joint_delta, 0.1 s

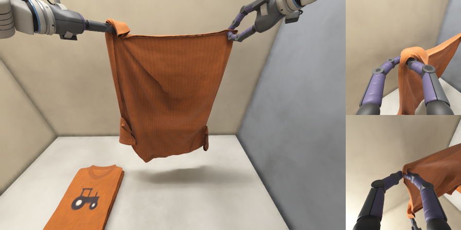R joints 122 35 -69 79 -75 -11 -45, 586 -217 1585, 86 31 -41, -48 17 -86, 0, tips 0 -7 147, 0 8 148. L joints 142 42 -122 96 -16 -1 -143, 586 163 1589, 82 -56 -16, -56 -83 0, 0, tips 0 7 147, 0 -10 148. Torso joints 722. Base. Head -3 35. Camera 104 -4 1608, 81 -4 -58, -5 -100 0

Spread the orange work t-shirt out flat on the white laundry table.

R519508470525502515522500t500536474i500451458 L509507497525485489509500t500464474i500550458 B500500500 E500500
